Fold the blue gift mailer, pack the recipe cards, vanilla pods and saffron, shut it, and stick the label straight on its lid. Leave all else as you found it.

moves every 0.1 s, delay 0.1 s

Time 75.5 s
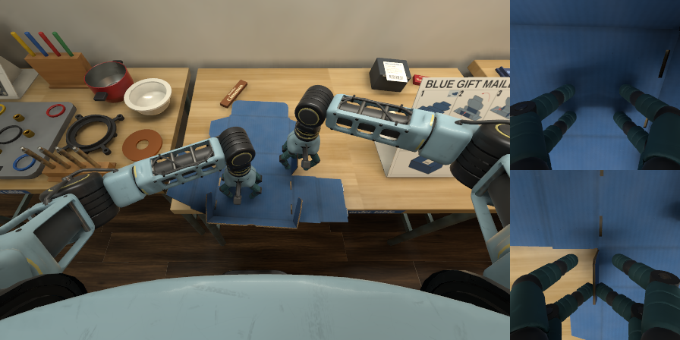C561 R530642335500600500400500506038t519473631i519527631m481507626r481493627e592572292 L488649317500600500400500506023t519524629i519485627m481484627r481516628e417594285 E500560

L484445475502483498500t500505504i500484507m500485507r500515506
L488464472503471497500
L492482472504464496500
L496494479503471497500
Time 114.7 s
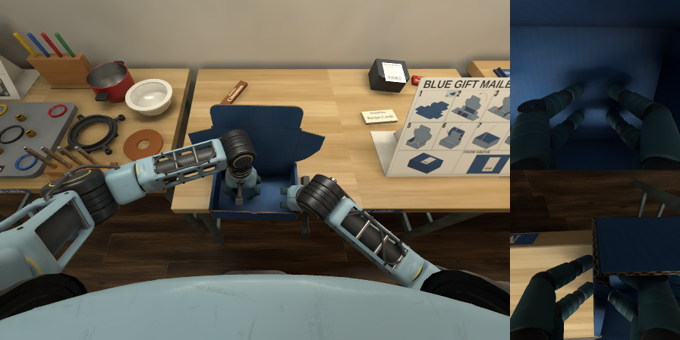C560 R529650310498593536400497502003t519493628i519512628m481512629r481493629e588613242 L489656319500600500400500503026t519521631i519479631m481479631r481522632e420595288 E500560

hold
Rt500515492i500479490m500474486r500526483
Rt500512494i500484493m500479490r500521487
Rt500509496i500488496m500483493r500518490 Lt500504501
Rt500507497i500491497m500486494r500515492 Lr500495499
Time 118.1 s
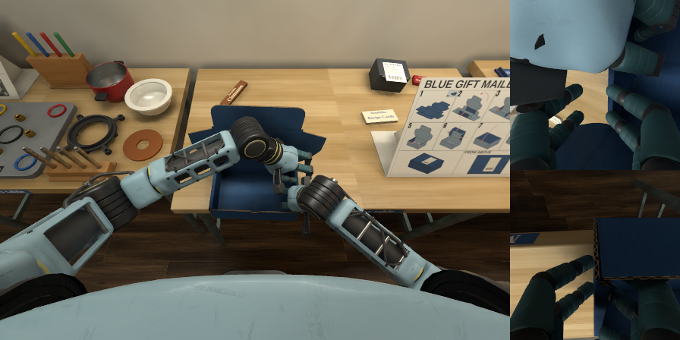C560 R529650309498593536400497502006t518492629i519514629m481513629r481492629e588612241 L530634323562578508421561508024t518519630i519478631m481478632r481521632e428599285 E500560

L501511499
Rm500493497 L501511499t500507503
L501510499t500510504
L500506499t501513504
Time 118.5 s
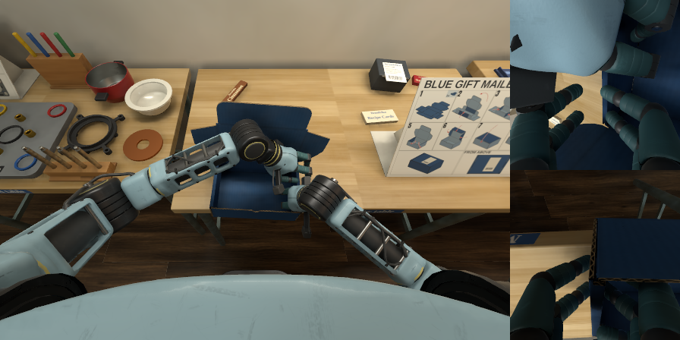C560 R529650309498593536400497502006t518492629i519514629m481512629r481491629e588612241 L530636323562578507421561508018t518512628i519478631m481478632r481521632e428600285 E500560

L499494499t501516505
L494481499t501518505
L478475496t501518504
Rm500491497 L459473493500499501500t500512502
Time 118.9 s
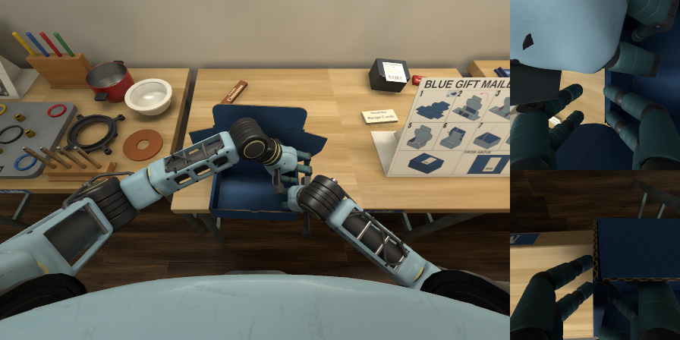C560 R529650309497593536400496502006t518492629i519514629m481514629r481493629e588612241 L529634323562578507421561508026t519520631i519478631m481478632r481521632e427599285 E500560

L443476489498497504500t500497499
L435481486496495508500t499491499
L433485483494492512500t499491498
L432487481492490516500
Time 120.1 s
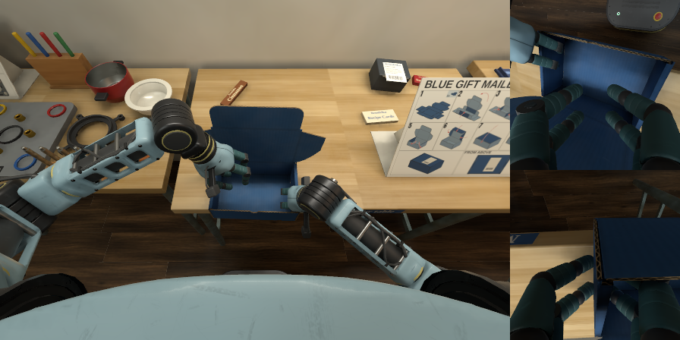C560 R529650309497593536400497502006t518493629i519515629m481514630r481493629e588612241 L487621312538592506409538487026t518521631i519478631m481478632r481521632e399589278 E500560

Ri499497499r499508496
Ri499497499
Ri499497499 L499500499
Ri499496499
Ri499496499
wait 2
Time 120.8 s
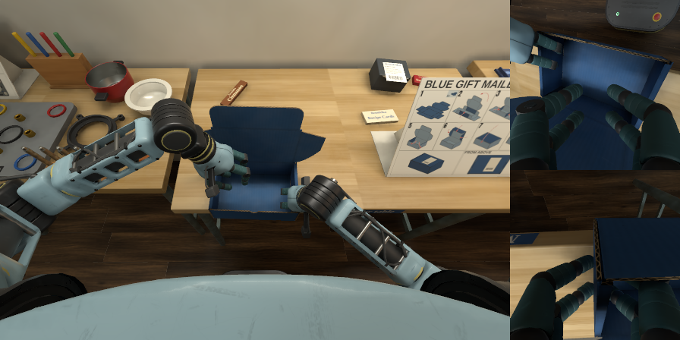C560 R529651309497593536400497502006t518493629i519515629m481514630r481493628e588612241 L486621312537593505408538487026t518521631i519478631m481478632r481521632e399589278 E500560

R510502510500498500500 L479494505501510504500t500503500i500498500m500498500r500503500
R520502520500496500500 L458488510502520508500
R529502529500495500500i499496499m499490496r499508497 L441482515503529512500i500498500
R533502532499495500500i499496499m499490496r499508497 L436480516503532513500
R534502533500495500500i499496499m499490496r499508497 L434480516503533514500
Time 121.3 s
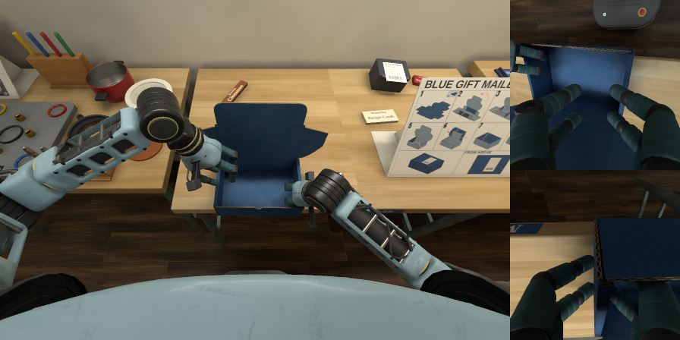C560 R533651314496593536400496499006t518493629i519515630m481514630r481493628e591611243 L477619315532595502405532502031t518524631i519477631m481477632r481524632e394584277 E500560

R535502534500495500500i499496499m499490496r499507497 L434479516503534514500
R535502534500495499500i499496499m499490496r499507497 L436478517503536514500
R535502534500495499500i499496499m499490496r499507497 L439477519503539513500
R534502534500495499500i499496499m499490496r499507497 L447476521504542511500
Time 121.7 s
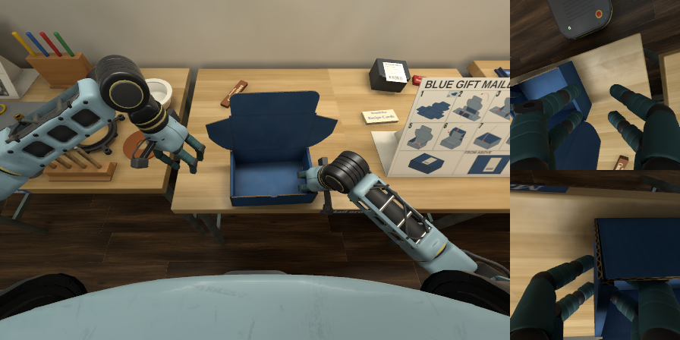C560 R544651326494593536400496492006t518493628i519515630m481514630r481493628e597606248 L453612321516599496411516543032t518524631i519476631m481477632r481524632e387573275 E500560

R534502534500495500500i499495498m499490496r499507497 L455475522505545509500
R535502534500495500500i499495498m499490496r499507497 L463474523505547507500
R533502531500495500500i499495498m499490496r499507497 L469474523505547505500e498479506
R526502523t501502499i499496499m499490496r499507497 L473474523505547504500e498477506
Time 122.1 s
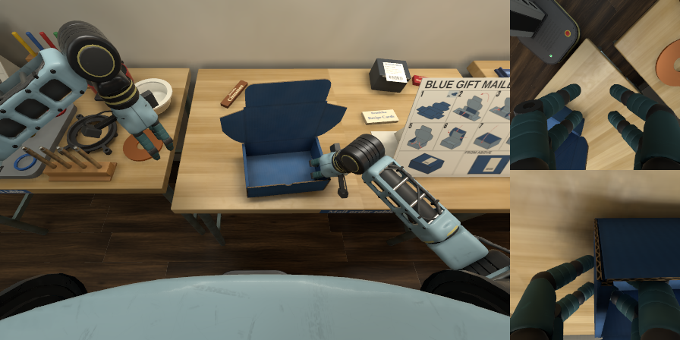C560 R554651336492593535401497486006t518493629i519515629m481514629r481493628e600603253 L439604328505600496441506580032t518524631i519476631m481477632r481524632e385568276 E500560

R515502513500498500500i499496499m499490496r499507497 L476476522505545504500e498479505
Ri499496499m499490496r499507497 L483482516503533503500
Ri499496499m499490496r499507497 L490490508502519502500
Ri499496499m499490497
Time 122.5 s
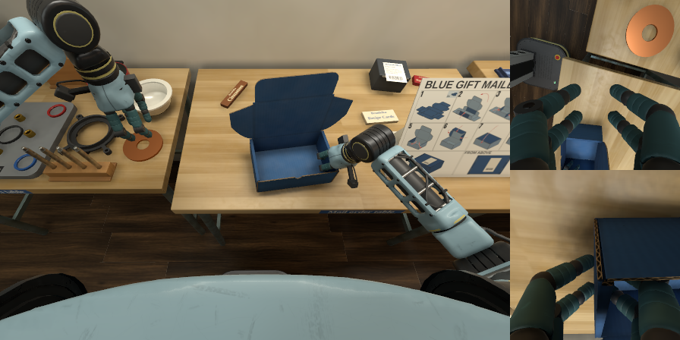C560 R559651340491593535401496484006t519493628i519515630m481514629r481493628e601602254 L431597334501600499479501598032t518524631i519476631m481477632r481524632e385563277 E500560

Ri499495499m499490497
Rm499490496r499507497
Ri499495498m499489496r499507497
Rt500501500i500498499m500495498r500503499
R502501500t500501500i500501500m500501500r500501500
Rt500498500i500502500m500502500r500498500
R502500500t500496500i500504500m500504500r500496500
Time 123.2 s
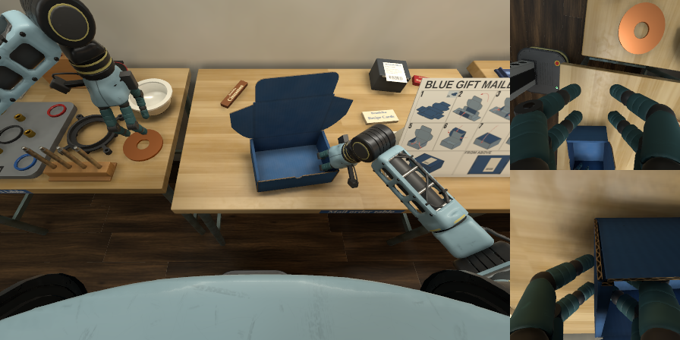C560 R559651341491593535401497484007t519493629i519516630m481516630r481493629e601602254 L430596335500600500485500599032t518524631i519476631m481477632r481524632e385562277 E500560

R501488499498500500500t500485501i500511500m500511500r500485501
R500465499496500499500t500473502i500523501m500526501r500472502
R500447497494504500500t500464502i500533501m500534501r500463502e500493519
R502439493492511500500t500472501i500525501m500525501r500470501e498493521 L500499499
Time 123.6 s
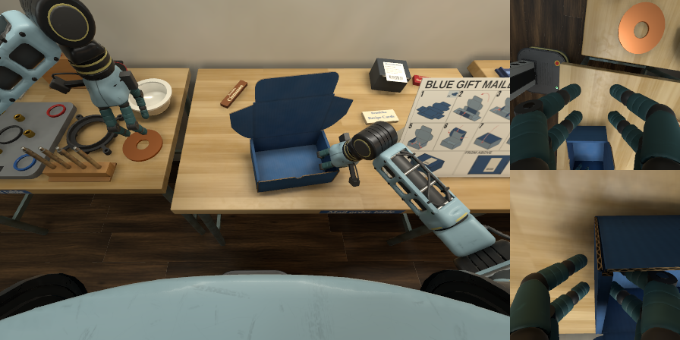C561 R559648340491594533401496484031t519479630i519526630m481526630r481481630e601601255 L430596335500600500485500599032t518524631i519476631m481477632r481524632e385562277 E500560

R505446488492520502500t499483500i500514500m500513500r500481500e497496515
R509458484493528503500e497500508
R512469481495533504500r500496500e497503500
R513476479495536505500t500499500e498504497
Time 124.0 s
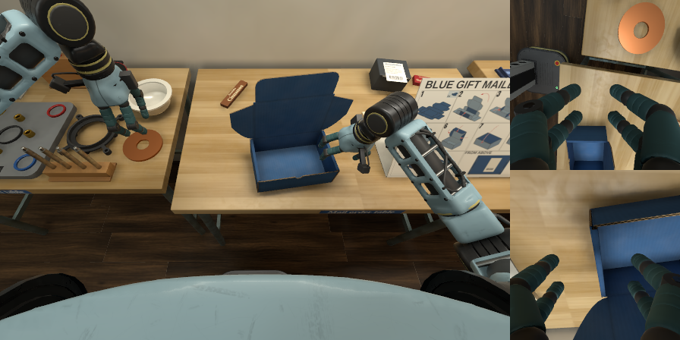C561 R561629337496596527400494506083t518451631i519549631m481550631r481451631e601600259 L430596335500600500485500599032t518524631i519476631m481477632r481524632e385562277 E500560

R513480478496538505500e504498496
R513481478496538505500e511490498
R513481478496538504500e517484499
R513481478496538504500e519481499
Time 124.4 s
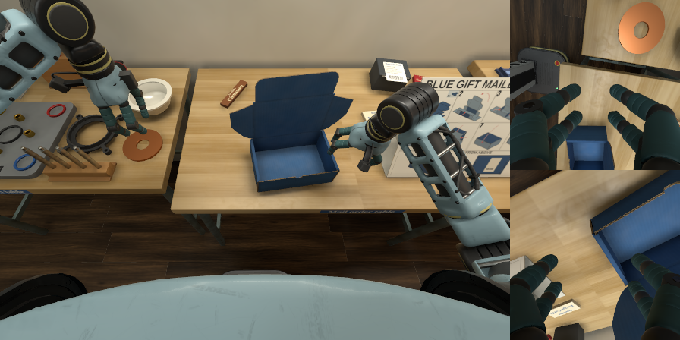C561 R564623331500597524409490540083t518450631i519549631m481550631r481450631e602599258 L430596335500600500485500599032t518524631i519476631m481477632r481524632e385562277 E500560

R513481478496538504500e520479499
R513481478496538505500e521477498
R513481478496538505500e521476498
R514481478496538505500e521474496
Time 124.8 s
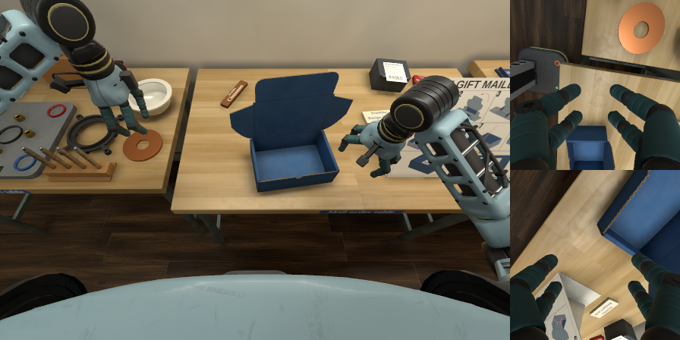C561 R568617325505598520434488574083t518450631i519549631m481550631r481450631e608593257 L430596335500600500485500599032t518524631i519476631m481477632r481524632e385562277 E500560

R514481478496538505500e521472495
R514481478496538505500e521469493
R513481478496538505500e521466492
R513481478496538504500e521462491
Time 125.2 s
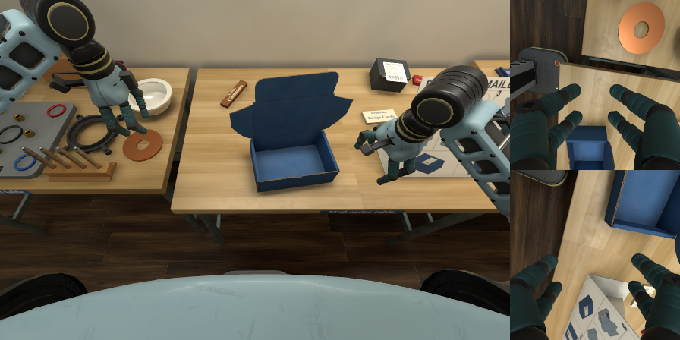C561 R573611317506599513475489596083t518450631i519549631m481550631r481450631e616582255 L430596335500600500485500599032t518524631i519476631m481477632r481524632e385562277 E500560

R513481478496538504500e522457487
R514481478496538505500e521449483
R514480478496538505500e522435477
R514480477496538505500e517407473
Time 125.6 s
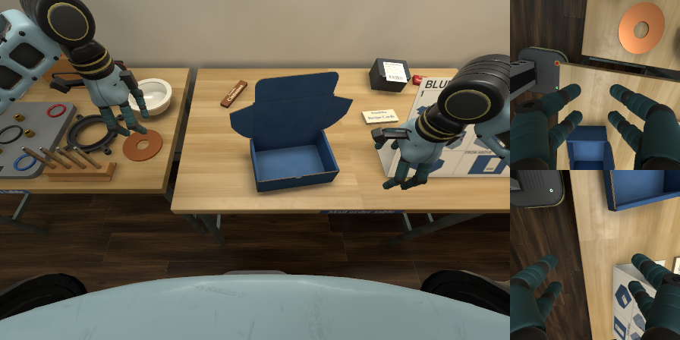C561 R577605310505600507516492598083t518450631i519549631m481550631r481450631e623566249 L430596335500600500485500599032t518524631i519476631m481477632r481524632e385562277 E500560

R513480477496538505500e507391470
R512480477496538505500e497399468
R510483481498532505500
R508488488499522503500
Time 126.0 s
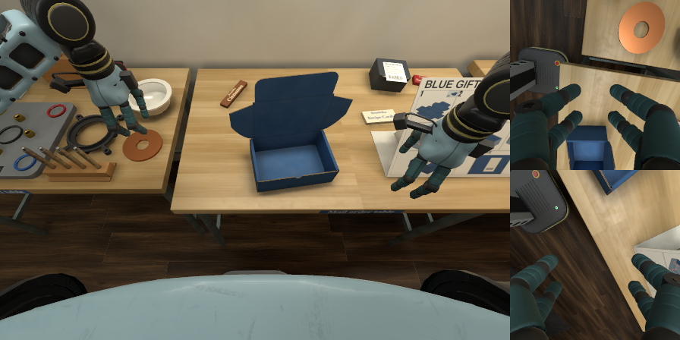C561 R581599304502600501554498584083t518450631i519550631m481550631r481450631e624535240 L430596335500600500485500599032t518524631i519476631m481477632r481524632e385562277 E500560

R505494494499511502500
hold
hold
hold
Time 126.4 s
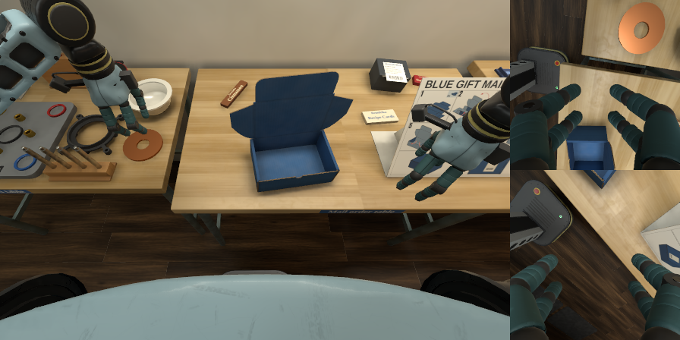C560 R582597302500600500565500576083t518450631i519550631m481550631r481450631e623531238 L430596335500600500485500599032t518524631i519476631m481477632r481524632e385562277 E500560

hold
hold
R500499497
R500499496
R500499496
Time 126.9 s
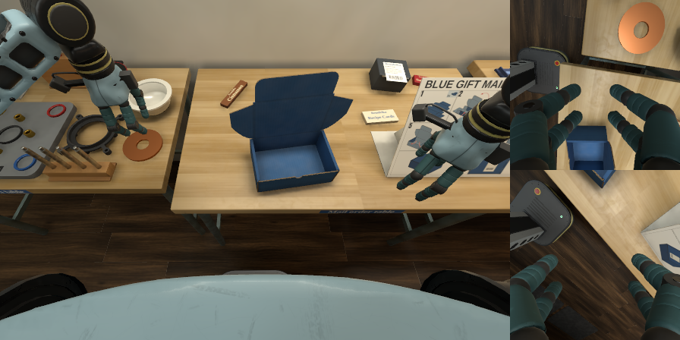C561 R582597301500600500565500576083t518450631i519550631m481550631r481450631e623531238 L430596335500600500485500599032t518524631i519476631m481477632r481524632e385562277 E500560

hold
hold
hold
R500499498
R500495498e500495500 L500495499e500495500
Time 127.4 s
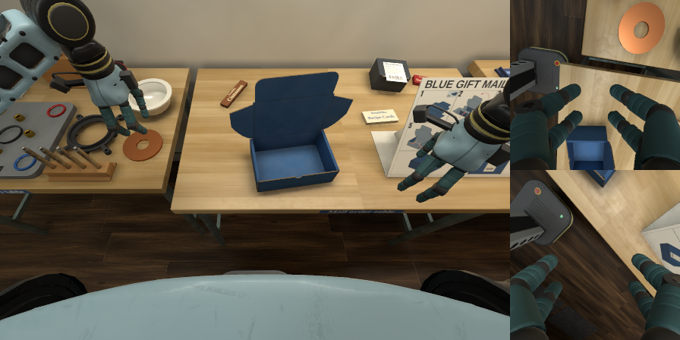C561 R582597301500600500565500576083t518450631i519550631m481550631r481450631e623530237 L430596335500600500485500599032t518524631i519476631m481477632r481524632e385562277 E500560

R500487498e500488500 L500487499e500488500
R500477499e500480500 L500478499e500479501
R500470499e500476500 L500470498e501475502
R500469499e500475500 L500470498e501474501
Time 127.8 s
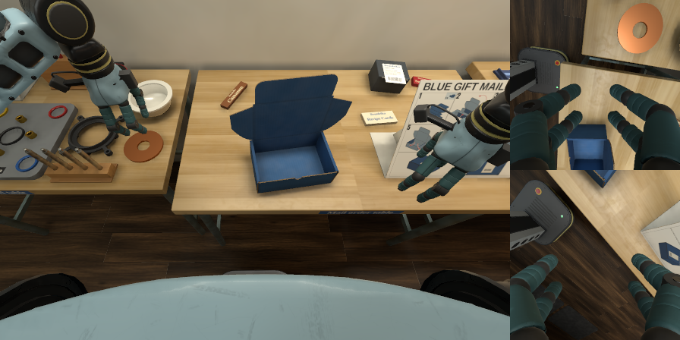C561 R582596301500600500565500576083t518450631i519550631m481550631r481450631e623529237 L430596335500600500485500599032t518524631i519476631m481477632r481524632e385561277 E500560

R500471499e501476501 L500471499e501474501
R500474499e501475501 L499474499e501474500
R500480499e501475502 L499479499e500475499
Re501483502
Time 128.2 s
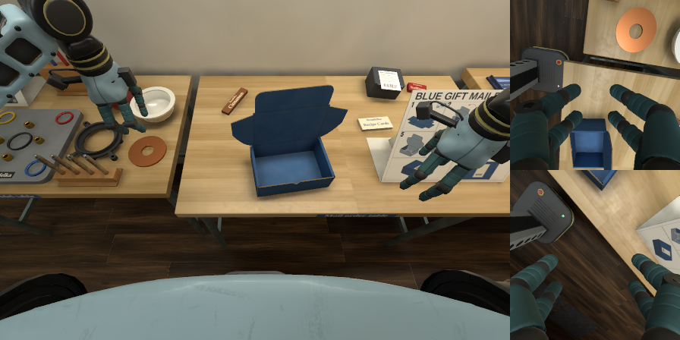C561 R582595301500600500565500576083t518450631i519550631m481550631r481450631e623530237 L430595335500600500485500599032t518524631i519476631m481477632r481524632e385562278 E500560

R500494498
hold
L500499499
hold
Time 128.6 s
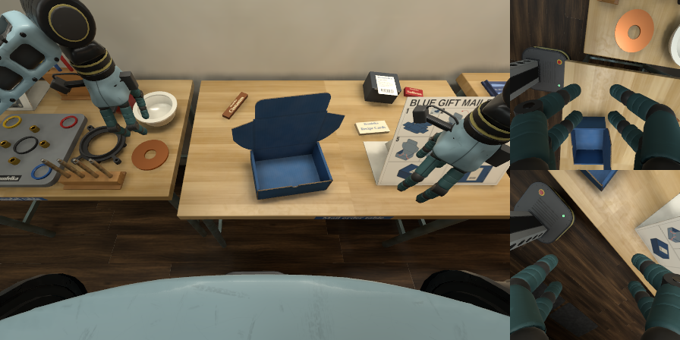C561 R582597301500600500565500576083t518450631i519550631m481550631r481450631e623530237 L430597335500600500485500599032t518524631i519476631m481477632r481524632e384562277 E500560

hold
B500499501
B500496504
B501489509
B502482515
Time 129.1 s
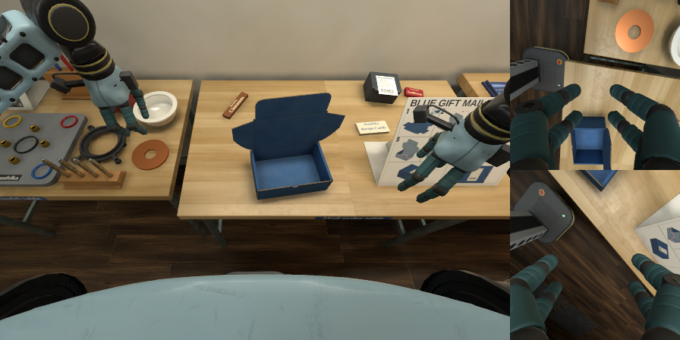C561 R583597301500600500565500576083t518450631i519550631m481550631r481450631e624530237 L430597335500600500485500599032t518524631i519476631m481477632r481524632e386562277 E500560

B503474521
B503468526
B504461531
B504456536
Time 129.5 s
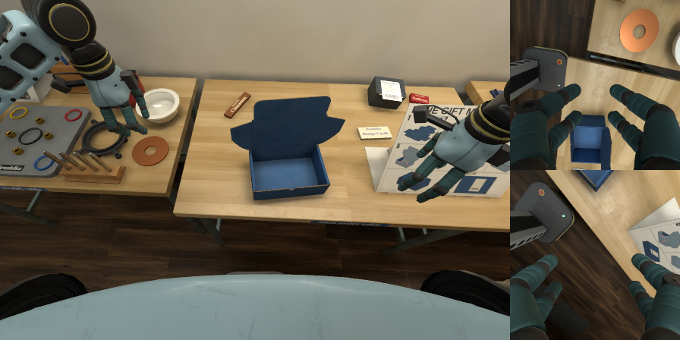C561 R583597301500600500565500576083t518450631i519550631m481550631r481450631e624530237 L431597335500600500485500599032t518524631i519476631m481477632r481524632e385562277 E500560

B505450541
B506446545
R501500499 B508441549
B508438552
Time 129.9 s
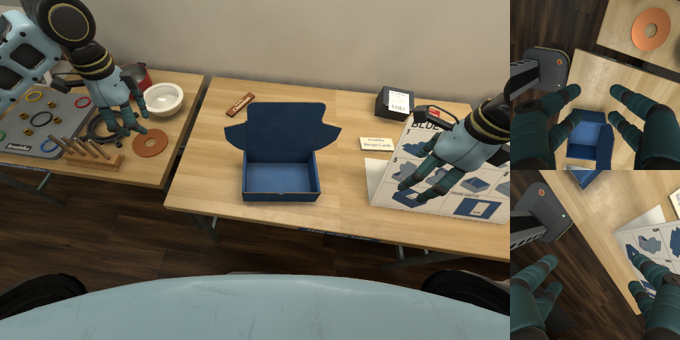C560 R583597301500600500565500576083t518450631i519550631m481550631r481450631e626530240 L430597335500600500485500599032t518524631i519476631m481477632r481524632e387562276 E500560

B508435554
B508433555
B509431557
B509430557
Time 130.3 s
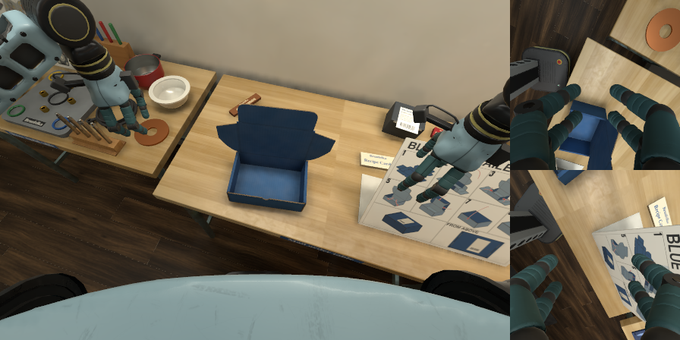C560 R582597301500600500565500576083t518450631i519550631m481550631r481450631e626530240 L430597335500600500485500599032t518524631i519476631m481477632r481524632e387562275 E500560

B509431557
B509432556
B508433555
B508436553
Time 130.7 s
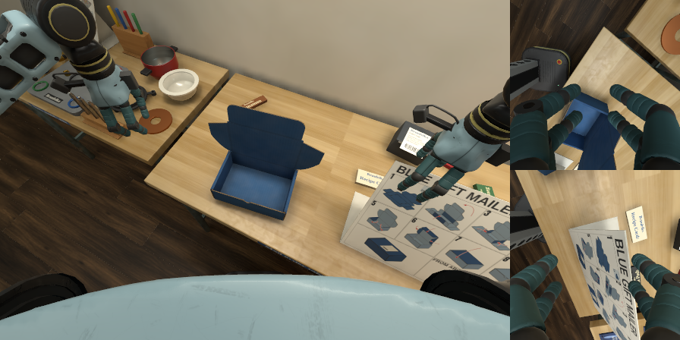C560 R582597301500600500565500576083t518450631i519550631m481550631r481450631e626530240 L430596335500600500485500599032t518524631i519476631m481477632r481524632e387562275 E500560

B508439551
B507443547
B506447544
B505452539
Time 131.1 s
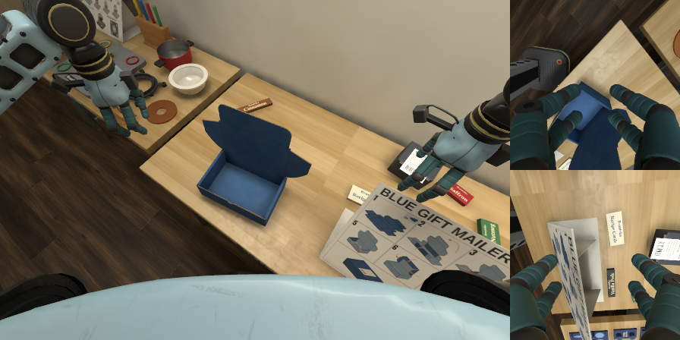C561 R582597301500600500565500576083t518450631i519550631m481550631r481450631e625530239 L430596335500600500485500599032t518524631i519476631m481477632r481524632e386562276 E500560

B504458535
B504464530
B503470525
B502477519
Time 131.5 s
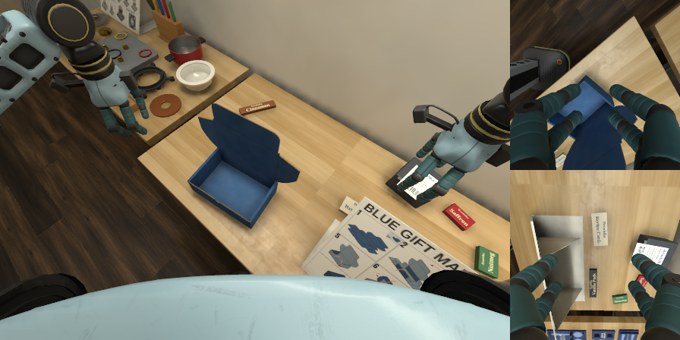C561 R582597301500600500565500576083t518450631i519550631m481550631r481450631e622530237 L430596335500600500485500599032t518524631i519476631m481477632r481524632e383562277 E500560

B501485513
B501492507
hold
hold
